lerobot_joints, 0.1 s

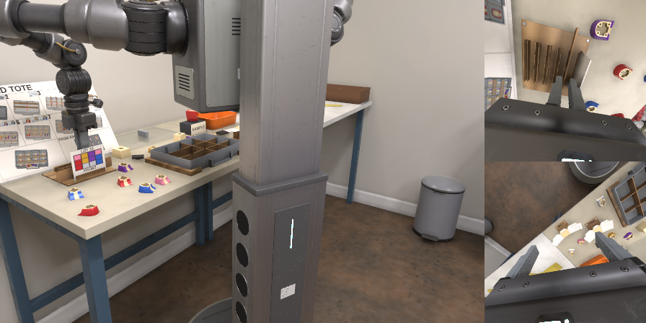R joints -26 135 29 125 -61 29 154, 412 -388 315, 0 0 -100, 0 100 0, 110. L joints 102 60 -125 126 -67 -9 -93, 380 389 84, 0 0 -100, -91 -42 0, 13. Torso joints 753. Base. Camera -782 494 425, 82 -47 -33, -50 -87 1
{"right_j1.pos": -25.9, "right_j2.pos": 134.9, "right_j3.pos": 28.6, "right_j4.pos": 124.8, "right_j5.pos": -61.0, "right_j6.pos": 28.6, "right_j7.pos": 153.8, "right_grip.pos": 100, "left_j1.pos": 101.8, "left_j2.pos": 60.3, "left_j3.pos": -124.5, "left_j4.pos": 126.4, "left_j5.pos": -67.0, "left_j6.pos": -9.1, "left_j7.pos": -92.8, "left_grip.pos": 12, "t1.pos": 752.6, "forward.pos": 0.0, "left.pos": 0.0, "turn_left.pos": 0.0}

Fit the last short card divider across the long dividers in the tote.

{"right_j1.pos": -26.0, "right_j2.pos": 134.8, "right_j3.pos": 28.6, "right_j4.pos": 124.8, "right_j5.pos": -60.9, "right_j6.pos": 28.4, "right_j7.pos": 153.7, "right_grip.pos": 100, "left_j1.pos": 96.3, "left_j2.pos": 59.6, "left_j3.pos": -124.6, "left_j4.pos": 123.5, "left_j5.pos": -63.6, "left_j6.pos": -12.9, "left_j7.pos": -95.2, "left_grip.pos": 12, "t1.pos": 753.7, "forward.pos": 0.0, "left.pos": 0.0, "turn_left.pos": 0.0}
